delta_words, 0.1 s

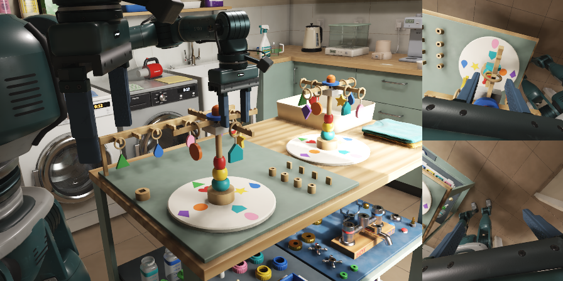R -124 135 418, 0 100 0, -6 0 -100, 110. L 43 261 861, 0 100 -1, -81 0 -59, 48. Base. Camera 1372, -2 34 94, 100 5 0

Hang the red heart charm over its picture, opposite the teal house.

R right 0 L up 32 away 8 tipaway 0 B500500500
